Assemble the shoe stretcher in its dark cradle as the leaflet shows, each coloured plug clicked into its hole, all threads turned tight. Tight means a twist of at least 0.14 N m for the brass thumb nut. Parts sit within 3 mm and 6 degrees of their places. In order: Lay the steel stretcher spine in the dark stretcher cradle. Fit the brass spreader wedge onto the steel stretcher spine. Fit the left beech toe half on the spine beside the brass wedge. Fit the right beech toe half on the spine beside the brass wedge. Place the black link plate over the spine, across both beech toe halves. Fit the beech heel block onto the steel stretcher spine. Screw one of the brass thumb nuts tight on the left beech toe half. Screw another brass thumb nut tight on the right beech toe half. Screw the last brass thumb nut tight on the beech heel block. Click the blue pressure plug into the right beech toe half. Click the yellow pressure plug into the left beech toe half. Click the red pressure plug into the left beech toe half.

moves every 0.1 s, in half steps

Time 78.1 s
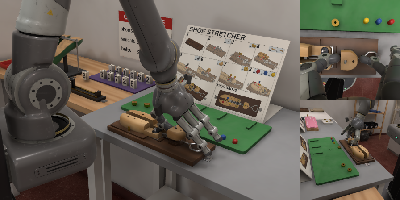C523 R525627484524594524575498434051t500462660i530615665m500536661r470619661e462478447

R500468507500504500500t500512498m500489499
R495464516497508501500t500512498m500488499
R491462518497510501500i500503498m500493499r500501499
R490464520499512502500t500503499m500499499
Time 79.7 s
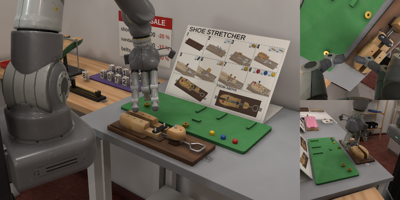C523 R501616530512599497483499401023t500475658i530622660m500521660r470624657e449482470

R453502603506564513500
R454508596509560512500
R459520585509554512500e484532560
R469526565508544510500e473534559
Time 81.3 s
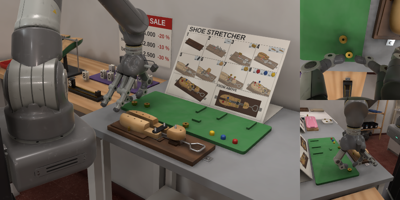C523 R488630554500600500435500424023t500475658i530622660m500522660r470624658e438497497

R501524498e493514515
R501514498t500505500i500503497m500496501e492508509
R500506500
R500504500t500505500m500495500
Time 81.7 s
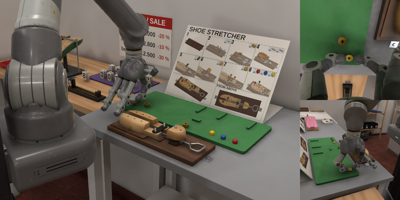C523 R489633554500600500435500424017t500479658i530621660m500519661r470624658e437500500

R500502500t500499499m500499499
Rt500500499i500503498m500497498r500499500
Rt500501498i500499500m500496497r500497503
Rt500502499i500497502m500496498r500495504
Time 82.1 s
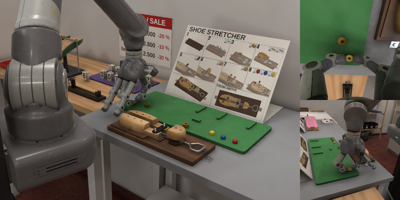C523 R489633554500600500435500424015t500479657i530621660m500517659r470620661e437500500

Rt500503499i500494505m500496499r500496503
Ri500492506r500496503
R500498500i500492506r500494504
R500488500i500495504m500496499r500494504
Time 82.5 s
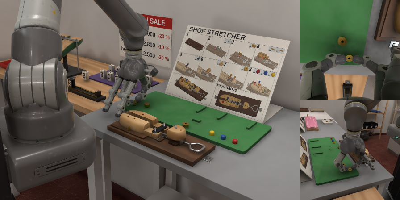C523 R488633554500600500435500424014t500479657i530612667m500516659r470615665e437500499

R500472500t500503499i500495503r500494504
R501448498t500504499m500495498r500494504
R504428493500496500500m500494497r500493504
R509424466500480500500t500505498i500494503m500493497r500492504
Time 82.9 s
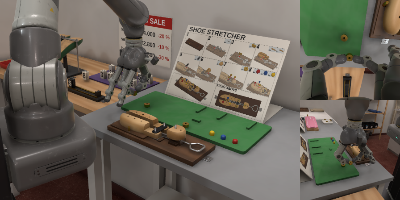C523 R489620553500600501438501422014t500479658i530608669m500516660r470607670e436495494

R518434433500462500500i500492505m500492496r500492504
R525458410500450500500t500506497i500492505r500493504
R530484399498442499500i500492504r500494503
R529498396497438501500r500494503
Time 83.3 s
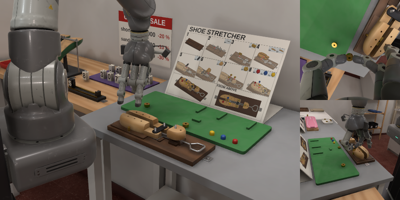C523 R495613533501600501473501404014t500479658i530599675m500516660r470599674e441484476

R529500393497438501500
R530500391498440499500i500497501r500497502
R530502391498440499500
R530506394497440501500
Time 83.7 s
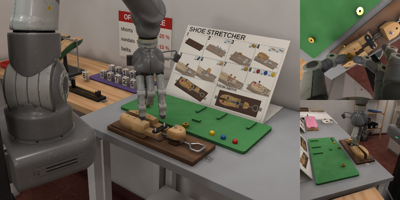C523 R502613509500600501520501402014t500479658i530595676m500516660r470595676e447478461

R530514399497440501500
R525530414498450499500
R517544435498464499500
R511540460498478499500
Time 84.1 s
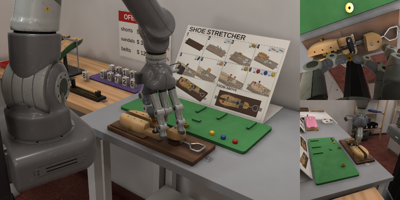C523 R506620492500600501551500414014t500479658i530595676m500516660r470595676e450477456

R507528478498488499500
R502514489
hold
hold
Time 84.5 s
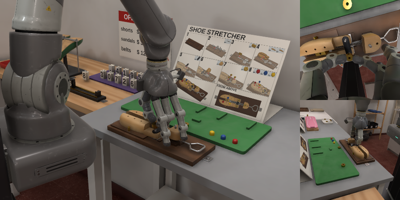C523 R507623490501600500555500416014t500479658i530595676m500516660r470595676e452478458

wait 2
R499500502
R499502502
R499506502
R500508500
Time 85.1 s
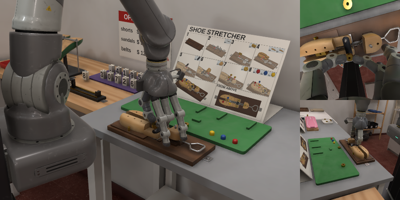C523 R507624490501600500554500416014t500479658i530595676m500516660r470595676e452478459

R500508500
R500508500
R500508500
R500500500
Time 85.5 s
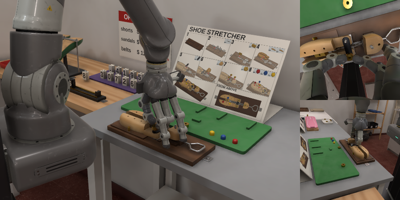C523 R507625490501600500554500416013t500480657i530595676m500516659r470595676e453479460

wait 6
R498500499
hold
hold
R500502500
R500504500
R500508500
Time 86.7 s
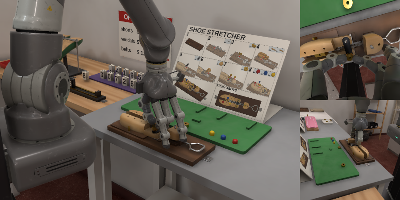C523 R507625490501600500554500416013t500480658i530595676m500516659r470595676e453479460

Rm500493498
R500500500
hold
hold
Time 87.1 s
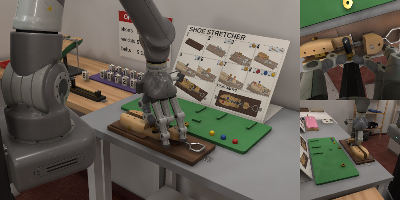C523 R507625490501600500554500416013t500480658i530595676m500516660r470595676e453479460

R500500500
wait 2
R501502498
R502504497500510500500
R500506496499544502500
R500504496501580503500
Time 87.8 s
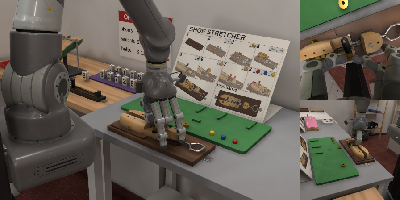C523 R507625490500600500541500409013t500480658i530595676m500516660r470595676e452479461

R499504497500598500500
R499504497500604500500
R498504499500606500500
R498504499500604500500
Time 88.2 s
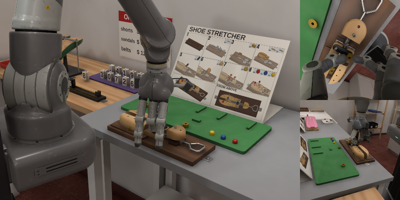C523 R507625490500600500466500406013t500480658i530595676m500516660r470595676e450479464

R499504502500604500500
R499504502499606502500
R499504502499604502500
R501504503498596499500t500504498m500495498e472516546
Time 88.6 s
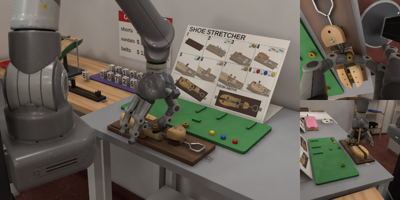C523 R506625490499600500409500458013t500480658i530595676m500516660r470595676e445481469

R501504503498558499500t500501499m500498499
R501504503500512500500t500499500m500501500e488510523
R502504501500466500500t500497500m500502500
R503502499500432500500t500496500m500503500
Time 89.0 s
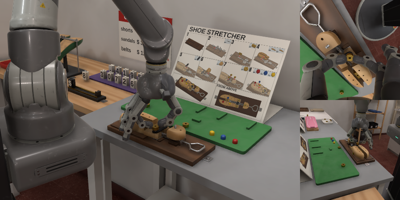C523 R506625490500600500404500471014t500480657i530595676m500517659r470595676e443483474

R501502498500412500500
R501500498500402500500t500499500
R501500498500398500500i500502499r500502499
R503500499500398500500i500514493m500501501r500515492
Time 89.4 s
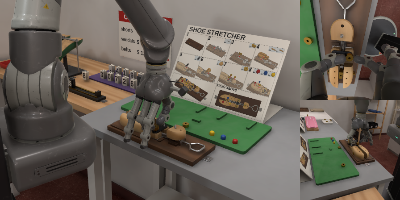C523 R507626490500600500447500415019t500477657i530595676m500520659r470595676e448480467

R503500499502398501500i500520489r500517491
R502498501502396501500r500516490
R500500500500396500500i500514490r500514490
R500500500500398500500t500501501i500513490m500499500r500514489
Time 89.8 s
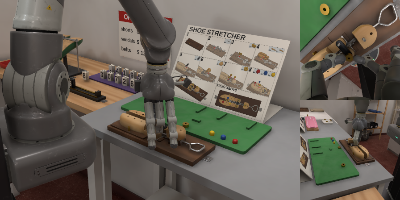C523 R507626490500600500524500403020t500477657i530614665m500520660r470613666e452479462

R502500501500426500500t500505501m500495500
Rt500500501
R499500497500524500500t500501499i500501499m500499499
R499500497500570500500t500502499i500498501m500498498r500498502
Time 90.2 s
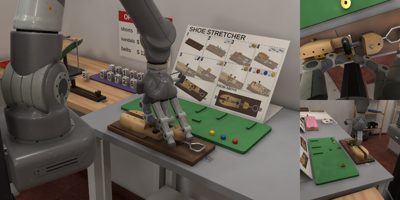C523 R507625490500600500547500412016t500478658i530625657m500517660r470624658e453479461

R498502499500596500500t500503498i500495504m500498498r500495504
R497502501500602500500t500504498i500493506m500496498r500493506e484504523
R498500499500602500500t500503499i500492506
R498500499500604500500i500492506r500493505
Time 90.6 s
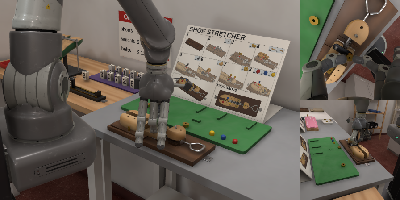C523 R507625490500600500474500403014t500479657i530618663m500516659r470618663e449480465

R499502502500604500500i500493505r500495504
R499502502500602500500i500494504r500496503
R499502502500602500500i500495503r500496503
R499502502500602500500r500498501
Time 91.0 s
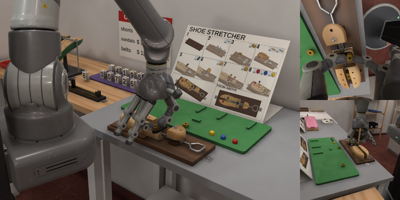C523 R506625490500600500413500451014t500480657i530610668m500517659r470613667e445482471

R501502503500574500500t500501500i500501500m500498500r500500499e473516540
Rt500499500i500503498m500501500r500502498
R501502503500482500500t500498500m500502500e494506510
R502502501500442500500i500501499r500501500
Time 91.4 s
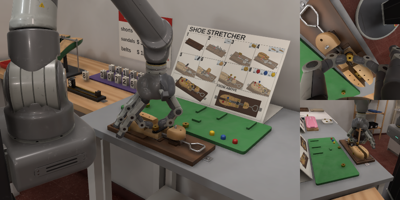C523 R506626490500600501403500477015t500479657i530611667m500517659r470613666e441484476

R501500498498418499500
R502498497500406500500r500501500
R501500498500398500500
R502500501500396500500i500501500
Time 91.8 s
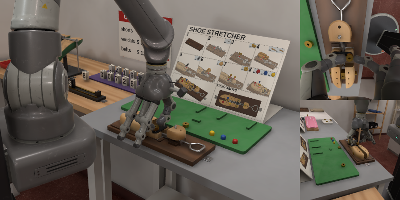C523 R507626490500600500441500419018t500478657i530612667m500519659r470615665e446481469

R500500500500398500500i500505497m500501500r500503497
R503500499500398500500i500507495r500505496
R501500498500398500500i500507494m500501501
R500500500500398500500
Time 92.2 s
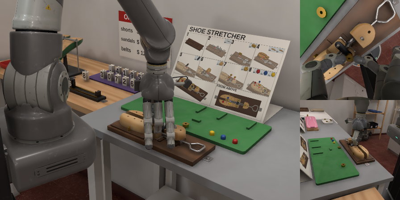C523 R507626490500600500516500401019t500478657i530618663m500520659r470617664e451480464

R500500500500410500500t500500501i500507494m500496501r500508493
R503500499500452500500
R500500500499502502500m500495500
R498500499502552501500t500502500i500500501m500499499r500501498
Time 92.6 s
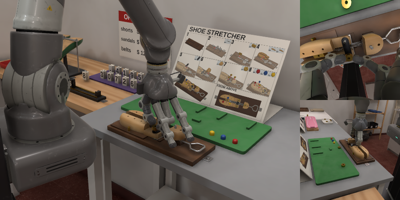C523 R507626490500600500551500414016t500477658i530624657m500517660r470623658e452479462

R498502499500588500500t500504499i500494505m500498498r500498502
R498502499500602500500i500493506r500495504
R500500500500604500500t500505498m500497498r500496503
R498500499500604500500t500504499i500499501r500497502
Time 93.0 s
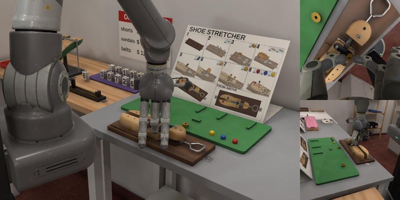C523 R507626490500600500481500402014t500479658i530615665m500516659r470616664e449480465

R497502501500602500500t500503499i500501499r500499500e476508535
R499502502500602500500i500501499m500496498
R499502502500602500500
R499502502500598500500i500498501r500504497
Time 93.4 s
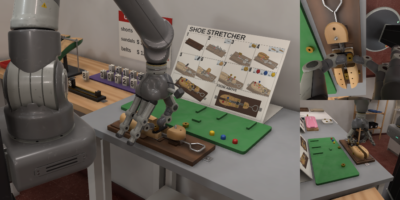C523 R507626490500600500417500444014t500480657i530615665m500517659r470610669e444482473

R499502502500588500500i500497502e461528556
R501502503500554500500i500496503
Ri500495503
hold
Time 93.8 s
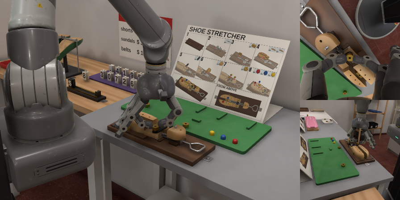C523 R506626490500600500401500484014t500480657i530611668m500517659r470611668e438486480

hold
R500500500500500500500
hold
hold
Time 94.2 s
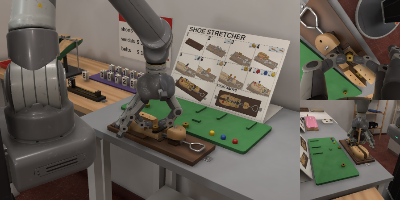C523 R506626490500600501401500485014t500480657i530608669m500517659r470611668e438486480

hold
R500502500500496500500t500501500m500497499r500502498
R500502500499488502500t500501500m500499500r500501500e497504508
R500502500497454501500t500499500m500501500
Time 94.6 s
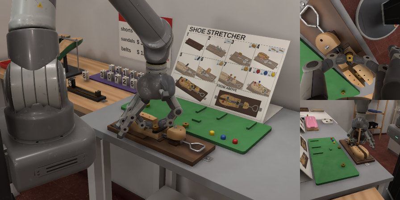C523 R506626490500600500403500476014t500480657i530608669m500517659r470610669e438486480

R501502498498418499500t500497500m500503500r500502499
R499502497500400500500
R499500497502396501500t500498500
R500500500501398503500r500499501
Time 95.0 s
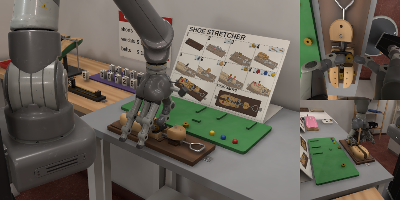C523 R506626490500600500446500416019t500477657i530609669m500520659r470612668e444482472

R501500498500398500500r500499500
R503500499500396500500
R500500500500396500500
R500500500500398500500r500503498
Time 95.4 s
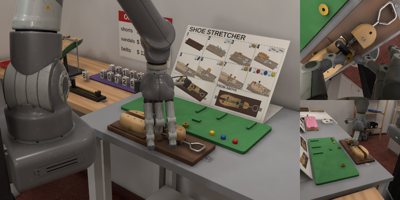C523 R507626490500600500522500403020t500477657i530609669m500520659r470606672e449480466

R500500500500406500500t500500501i500516488m500497501r500519485
R503500499500444500500m500496501r500519485
R500500500500492500500
R498500499500542500500t500502499m500500499
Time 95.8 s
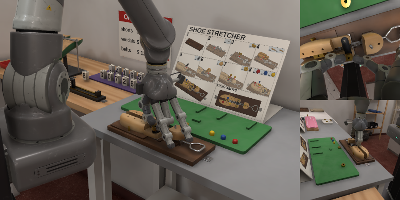C523 R507626490500600500549499413017t500477658i530623658m500517660r470620661e451479463

R498500499500582500500t500503499i500498502m500498498r500502498
R500500500500600500500i500493506m500498498r500499501
R500500500500604500500t500504499m500497499r500497502
R498502499500604500500i500493506m500497499r500497502
